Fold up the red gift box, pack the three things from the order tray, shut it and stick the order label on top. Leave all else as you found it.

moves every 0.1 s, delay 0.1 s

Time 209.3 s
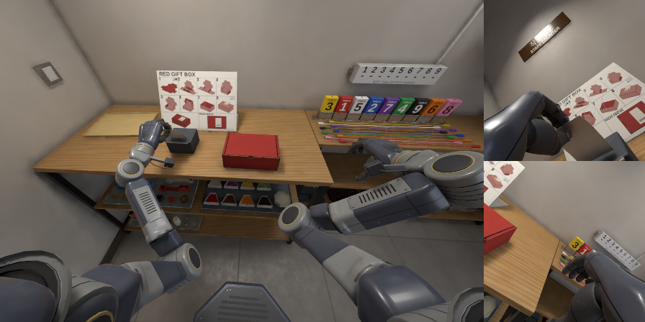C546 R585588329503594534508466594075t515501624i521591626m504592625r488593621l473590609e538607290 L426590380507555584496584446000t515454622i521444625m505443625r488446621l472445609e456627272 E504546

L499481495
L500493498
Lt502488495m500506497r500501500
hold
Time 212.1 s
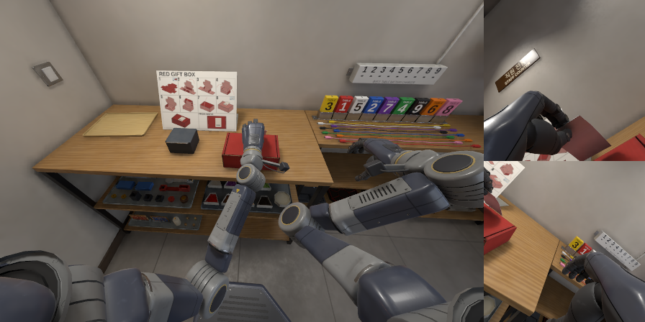C546 R585588329503594534508466594075t515501624i521591626m504592625r488593621l473590609e538607290 L515595378508547588495588453000t515455623i521445625m505443624r488448621l472445609e474627258 E504546

L497518489497500500500
L498516489493500500500e498502491
L498516491490500501500
L499517494489500501500
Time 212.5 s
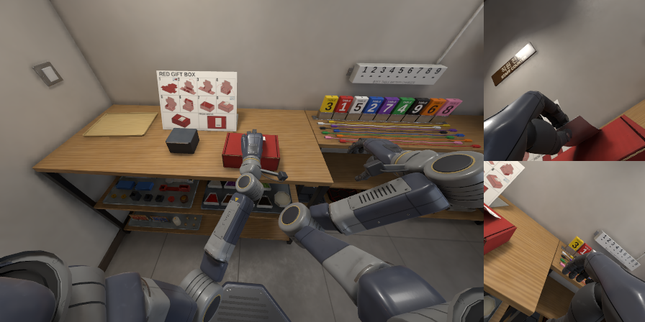C546 R585588329503594534508466594075t515501624i521591626m504592625r488593621l473590609e538607290 L514604374508555583495583445000t515455623i521445625m505443624r488448621l472445609e471628254 E504546

L499516496488500501500t502492497i500510496m500505498r500501500
L500509498492500501500t501497499i500503499m500502499r500501500
Lt500501500i500499500m500499500r500499500l500499500
L499501500t500502500i499498500m500497500r500498500l500497500
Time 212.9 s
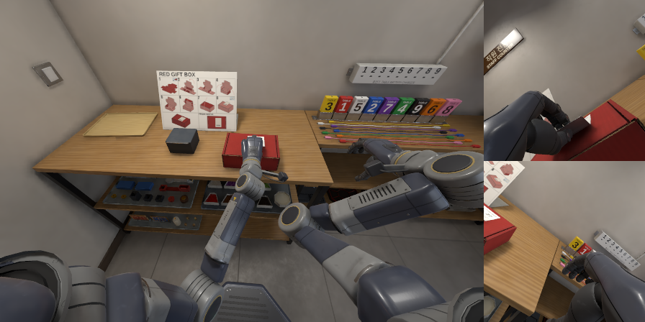C546 R585588329503594534508466594075t515501624i521591626m504592625r488593621l473590609e538607290 L514608373507564576493577436000t515456623i521443625m504443624r488448621l472445609e472628255 E504546

L499500500t500503500i500497500m500496500r500496500l500496500
Lt500504500i500496500m500495500r500495500l500495500
Lt499518501i500488501m500488501r500490500l501490500
Lt499522500i500489500r500485500l499487500
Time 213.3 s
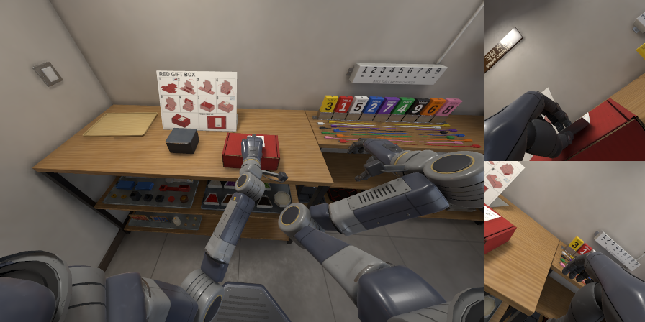C546 R585588329503594534508466594075t515501624i521591626m504592625r488593621l473590609e538607290 L514608373507564576494577436015t515464623i521435625m504434625r488439621l473436609e472628255 E504546

Lt500522500i500492500m500493501l500489500
Lt500520500l500493500
Lt500517500
Lt500516501
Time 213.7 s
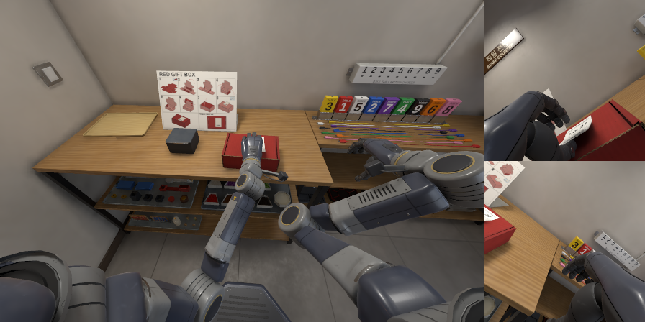C546 R585588329503594534508466594075t515501624i521591626m504592625r488593621l473590609e538607290 L514608373507564577494577436030t515475622i521430625m504430625r487430621l473427609e472628255 E504546

L500502498499500500500
L500502499497500500500t499515502
L499501501495500500500t499515503
L499500503489500501500r500500501
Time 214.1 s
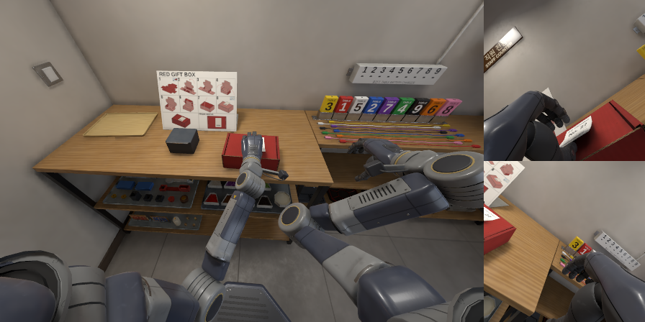C546 R585588329503594534508466594075t515501624i521591626m504592625r488593621l473590609e538607290 L514607374508566574494575434033t515478623i521430625m504430625r487429621l473427609e474627256 E504546

L499500505484500502500
L500501506481500502500
L500501506480500502500
L500501506479500502500t499509501
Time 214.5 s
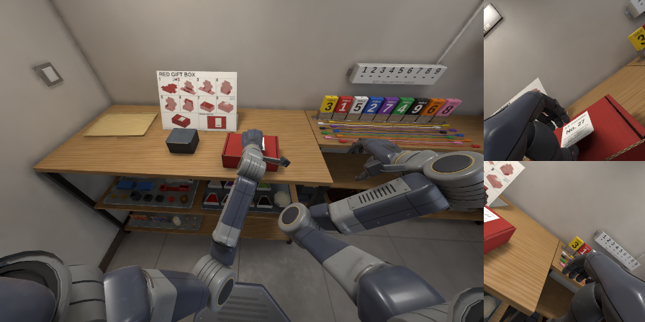C546 R585588329503594534508466594075t515501624i521591626m504592625r488593621l473590609e538607290 L514607376506583555492555417037t515482624i521430625m504430625r488429622l473427609e482621265 E504546

L500502507479500502500t500506501
L500502507480500502500t500503501
L499502507481500502500t500500501
L499501506481500502500t500496501
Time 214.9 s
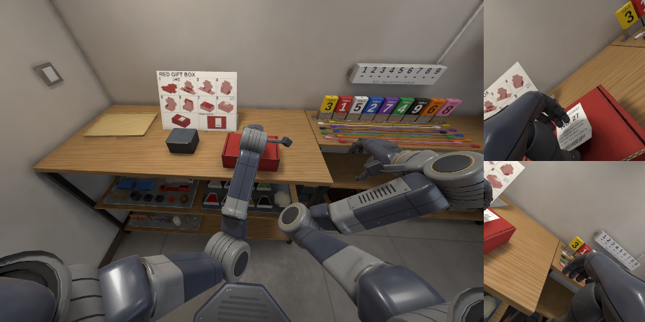C546 R585588329503594534508466594075t515501624i521591626m504592625r488593621l473590609e538607290 L515608378502596527491527404044t514489625i521430625m504430625r488429622l473427609e490609277 E504546

L499501506481500502500t500492500
L499501505481500501500t501490500e510466525
L499502504482500501500t501489499
L499503504483500501500t501489499
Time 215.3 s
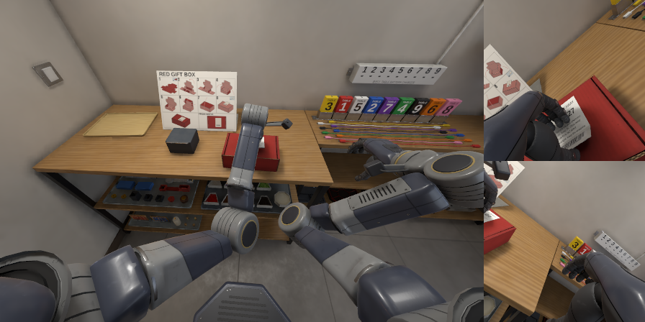C546 R585588329503594534508466594075t515501624i521591626m504592625r488593621l473590609e538607290 L515608378500600499490499400039t514484626i521430625m504430625r488429622l473427609e495594287 E504546

L499503503485500501500t501489498
L499502502491500501500t501490498
Lt501491498
hold
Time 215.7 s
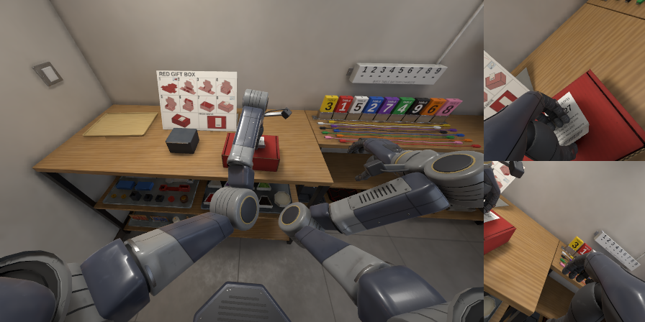C546 R585588329503594534508466594075t515501624i521591626m504592625r488593621l473590609e538607290 L515609378498599483490483402031t515475624i521430625m504430625r488429622l473427609e494586293 E504546

hold
L500502495t501497500
L500504490t501499501
L500503486t501500501
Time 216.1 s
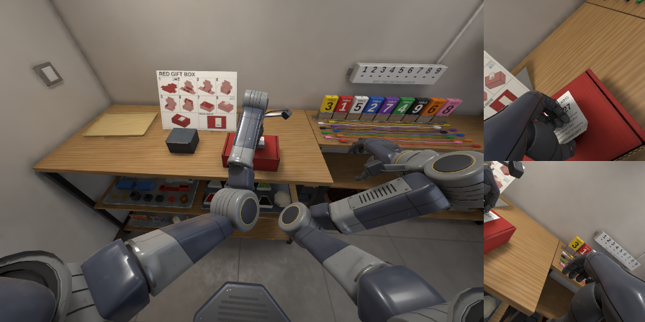C546 R585588329503594534508466594075t515501624i521591626m504592625r488593621l473590609e538607290 L515609377498599484490484402027t515471623i521430625m504430625r488429622l473427609e494588291 E504546

L499503482t501503501
L499503479t500504501
L498503479t500505501
L498504479
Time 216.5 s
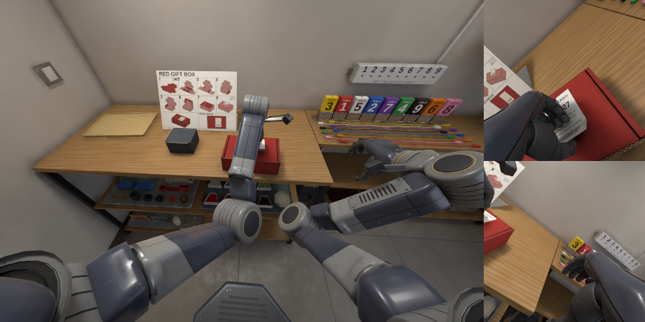C546 R585588329503594534508466594075t515501624i521591626m504592625r488593621l473590609e538607290 L514609370499599485490485402029t515473625i521430625m504430625r488429622l473427609e496593286 E504546

L498504481t500504500
L498504487i501500501
hold
hold
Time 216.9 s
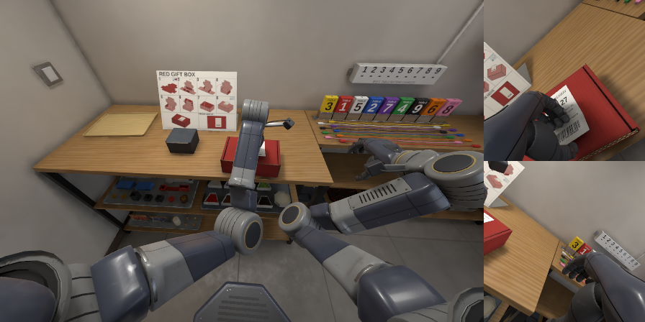C546 R585588329503594534508466594075t515501624i521591626m504592625r488593621l473590609e538607290 L514609365499599485490485402033t515477625i521429626m504430625r488429622l473427609e496596284 E504546

hold
Lt500499500
L500504499
L500503505
L501503513
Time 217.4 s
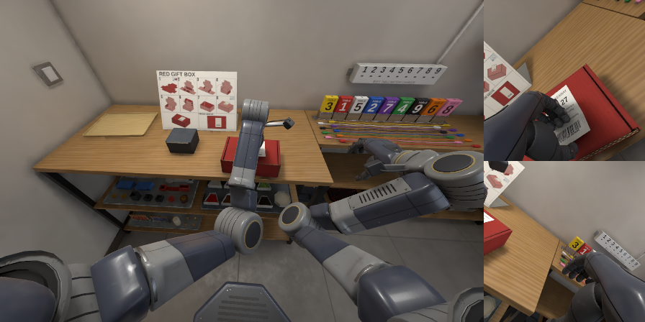C546 R585588329503594534508466594075t515501624i521591626m504592625r488593621l473590609e538607290 L514609366499599485490485402032t515477625i521431626m504430625r488429622l473427609e496595285 E504546

L501502518i500497500
L501502520
L500502520i499494501
L500501520i499493501m499497501
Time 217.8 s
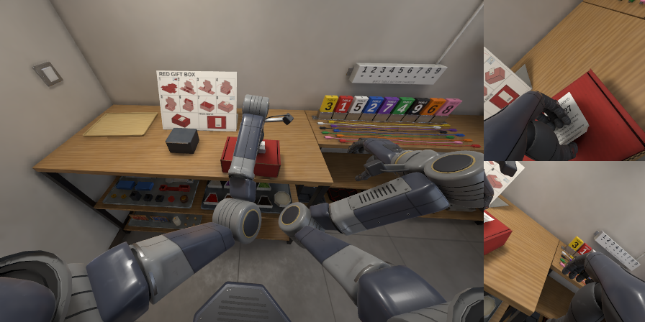C546 R585588329503594534508466594075t515501624i521591626m504592625r488593621l473590609e538607290 L515609373498599484490484402029t515477625i521434624m504432625r488429622l473427609e495590290 E504546

L501501520i500492502
L501501519i500492502m499497501
L500502519i500492502
L500502520i500492501
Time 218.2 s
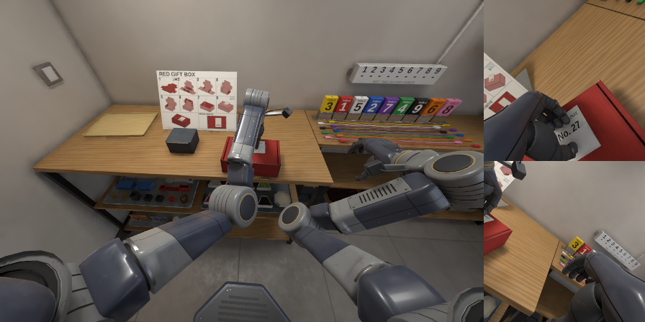C546 R585588329503594534508466594075t515501624i521591626m504592625r488593621l473590609e538607290 L516609382498599484490484402031t515477625i521432625m504430625r488429622l473427609e492583297 E504546

L500502520i500491501
L500502519
L500503512i501493501
Li501502499m501499500
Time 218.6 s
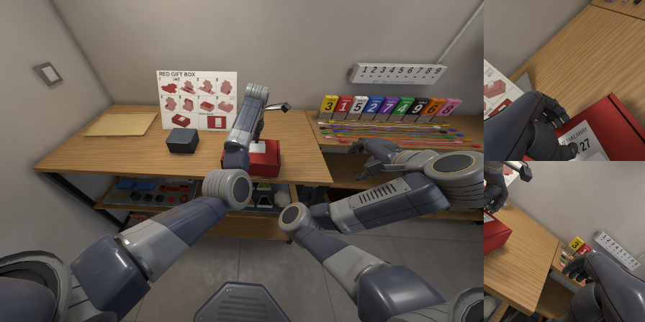C546 R585588329503594534508466594075t515501624i521591626m504592625r488593621l473590609e538607290 L516610390498599483490483402036t515477625i521424626m503429626r488429622l473427609e489576302 E504546

Li500505500
Li500505500m500501500
Li500503500
hold
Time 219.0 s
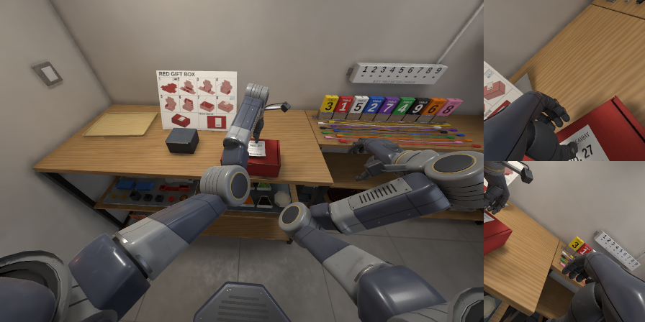C546 R585587329503594534508466594075t515501624i521591626m504592625r488593621l473590609e538607290 L516609390498599484490484402033t515476625i521429626m504429625r488429622l473427609e489576302 E504546

L498500499
L497500498
hold
hold
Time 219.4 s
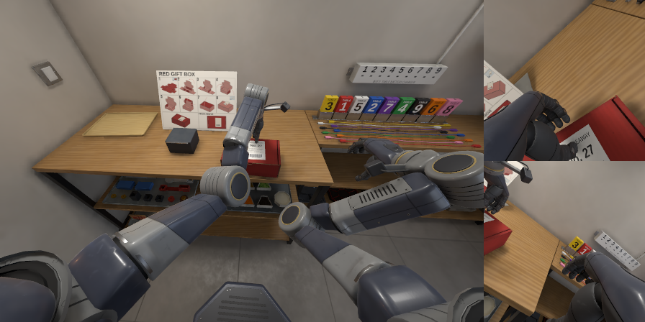C546 R585588329503594534508466594075t515501624i521591626m504592625r488593621l473590609e538607290 L516610390498599484490484402032t515476625i521430626m504429626r488429622l473427609e489577301 E504546

L499499499
hold
L499492499
L499479498
L496472492502500499500t500508500i500492500m500493500r500492500l500493500
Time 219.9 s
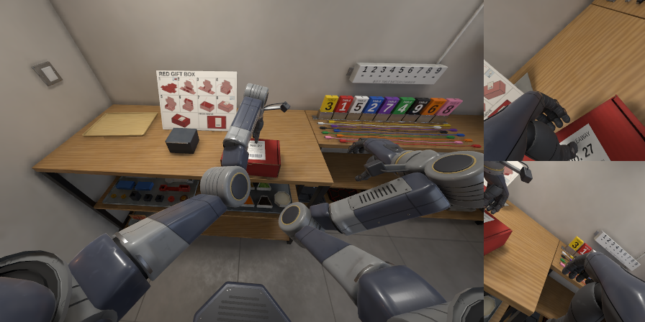C546 R585588329503594534508466594075t515501624i521591626m504592625r488593621l473590609e538607290 L516607390498599484490484402032t515476625i521430626m504429626r488429622l473427609e489575302 E504546

L491473482504500498500t500516500i500484500m500485500r500484500l500484500e512513486
L487478472506500497500t500523500i500477500m500477500r500483501l500480498e516525479
L484481465507500497500t500523500i500475499m500479501r500475499l500480494
L482485460508500496500t500520499m500479500
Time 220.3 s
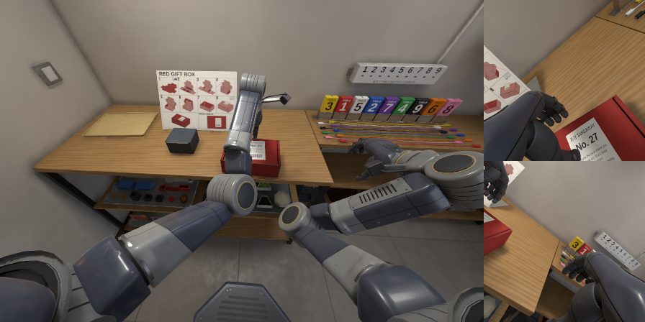C546 R585588329503594534508466594075t515501624i521591626m504592625r488593621l473590609e538607290 L512597382502600492490492401070t515495625i521410626m504411626r487413623l473408608e495585293 E504546

L479485456509500496500t500513498m500486499
L477484453510500496500i500495499r500493500l499494497
L477483451510500495500
L477483450510500495500r500497500e501523474
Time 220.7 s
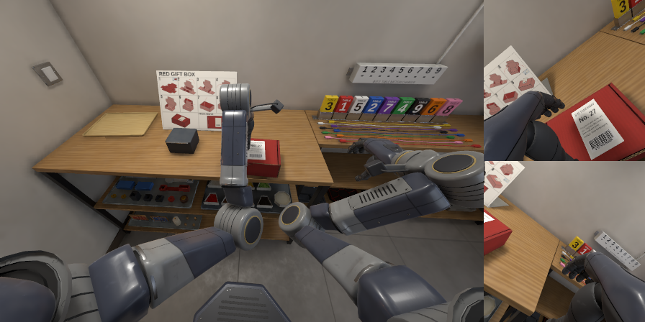C546 R585588329503594534508466594075t515501624i521591626m504592625r488593621l473590609e538607290 L503590363509599507490508401096t515511623i521395624m503394625r487395622l472397603e496599281 E504546

L477483450510501495500e500520476
L478484451510501495500e498517480
L484489466507500497500
L493495486
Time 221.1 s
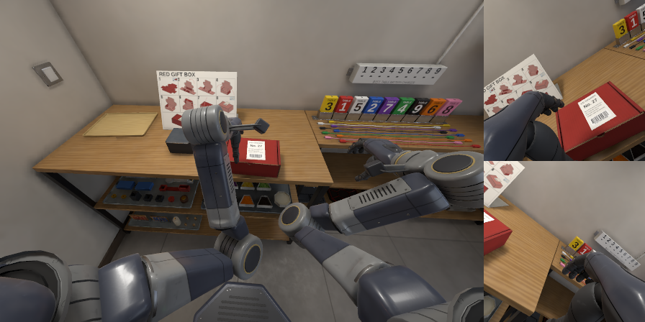C546 R585588329503594534508466594075t515501624i521591626m504592625r488593621l473590609e538607290 L494583344517596523491525403096t515512623i521394624m503393625r487393622l472396602e495607272 E504546

L498499497
hold
Lt500499500i500501500m501502500r500502500l500501501
L506505502496500502500t500491501i500510501m501510500r500510500l501507504
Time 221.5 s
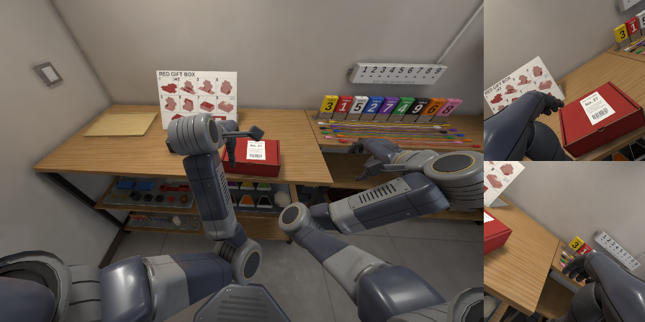C546 R585588329503594534508466594075t515501624i521591626m504592625r488593621l473590609e538607290 L493582342517596523491525404096t515511623i521395624m504394625r487394622l472396602e495607272 E504546

L515513507491501504500t500490501i500511501m500512500r500512500l501508504
L520518510488501506500t500487501i500511501m500512500r500512500
L521519511487501506500t500494500i500505500m500505500r500505500l500507503
L521519511487501506500t500495500i500505500m500505500r500505500
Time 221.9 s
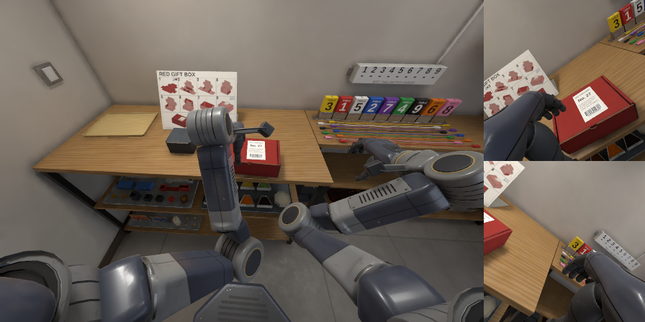C546 R585588329503594534508466594075t515501624i521591626m504592625r488593621l473590609e538607290 L500588345510599509489510401078t515499624i521407626m504407625r487407622l473404606e497604274 E504546

L521519510487501506500t500494500m500502500
L520519509488501506500t500499500i500501500m500501500r500501500
L518521509490501505500t500499500i500501500m500502500r500501500
L513520507493501503500t500501500
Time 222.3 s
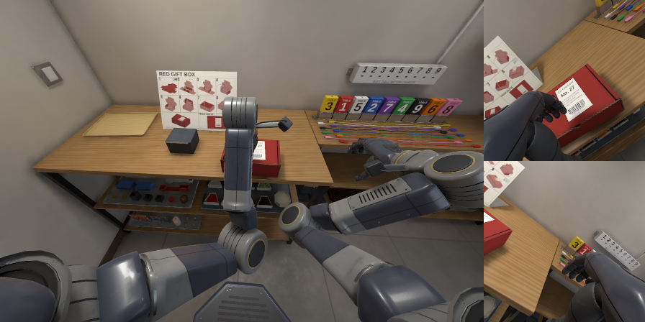C546 R585588329503594534508466594075t515501624i521591626m504592625r488593621l473590609e538607290 L509597349500599490487490401070t515495624i521410625m504409625r487410622l473408608e499599277 E504546

L506518504496501502500
L501516501
L499516500
L499513500
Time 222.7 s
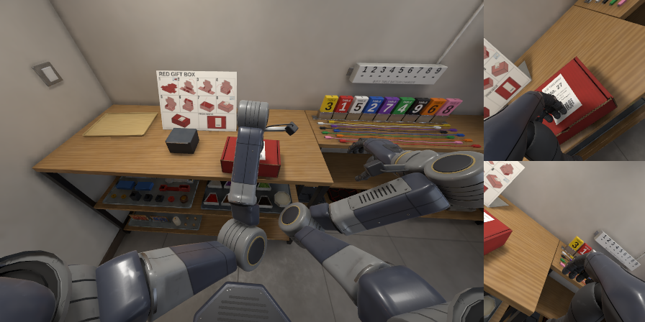C546 R585588329503594534508466594075t515501624i521591626m504592625r488593621l473590609e538607290 L511606351497599484487484402070t515495624i521411625m504411625r487410622l473408608e497601276 E504546

L500509499
L500506499
L499503499
Li500499500
